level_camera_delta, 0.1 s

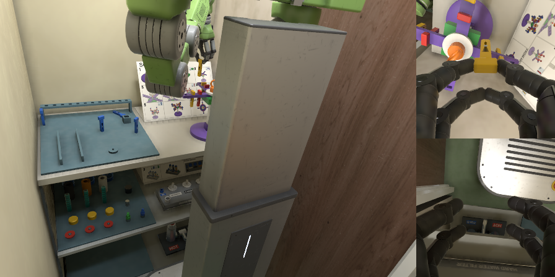R 177 859 937, 10 98 -18, -80 -3 -60, 50, tips 18 -33 147, 18 33 147, -18 33 147, -18 -33 147. L 18 278 1196, 13 99 11, -69 1 72, 19, tips 18 17 146, 18 -18 146, -18 -5 141, -18 5 141. Base. Camera 1469, 6 49 87, 99 -13 0

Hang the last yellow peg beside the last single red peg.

R500500500500500500501i500500500m500500500r500499500 L571499513502516499485t500472485i500539478m500523485r500477485 B500500500
